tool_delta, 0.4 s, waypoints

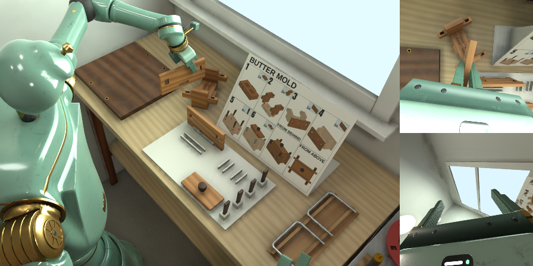R 182 696 285, 43 -60 67, 51 78 37, 110. L -23 892 1082, 32 93 20, 54 -1 -84, 12. Base. Camera 1079, 1 76 65, 100 -1 0

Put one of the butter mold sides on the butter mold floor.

L530421516522500448489
